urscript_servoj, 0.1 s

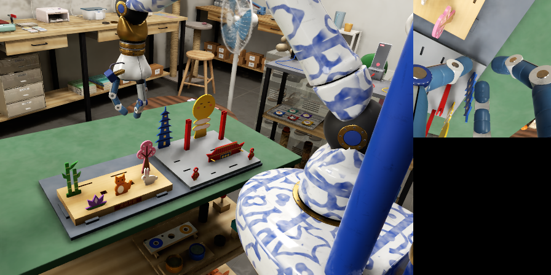R joints -25 34 -3 84 2 61 21, 541 203 966, 0 1 -100, 100 1 0, 25, tips 0 -20 147, 17 10 147, -18 10 147. Torso joints 525. Base. Camera -202 575 1334, 67 -57 -47, -61 -79 9
servoj([-0.4307, 0.6011, -0.0496, 1.4744, 0.0385, 1.0647, 0.3600])
rq_move(211)
set_thumb([0.000, -0.020, 0.147])
set_index([0.017, 0.010, 0.147])
set_middle([-0.018, 0.010, 0.147])
set_torso([0.525])
set_base([0.000, 0.000, 0.0000])

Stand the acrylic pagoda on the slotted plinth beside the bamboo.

servoj([-0.3372, 0.5988, -0.0600, 1.4764, 0.0400, 1.0680, 0.2581])
set_thumb([0.000, -0.021, 0.147])
set_base([0.000, 0.000, -0.0005])
